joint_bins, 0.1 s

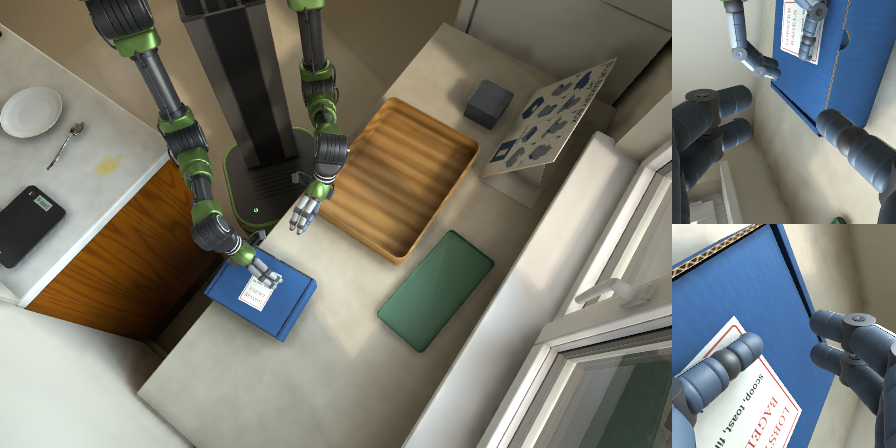R joints -5 19 90 18 -97 -18, 687 -68 914, 68 51 -52, 55 11 83, 29, tips 0 -22 145, 12 24 146, -12 24 146. L joints -8 6 116 16 -102 -33, 586 42 986, 63 -66 -41, -28 30 -91, 40, tips 0 29 146, 12 -28 147, -12 -28 147. Torso joints 613. Base. Camera 1046 45 2120, -36 8 -93, 28 96 -3

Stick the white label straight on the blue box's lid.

128 127 141 126 118 134 90 128 125 128 128 130 128 128 131 128 128 127 129 128 128 128 94 128 130 128 128 127 128 128 127 128 128 128 128 128
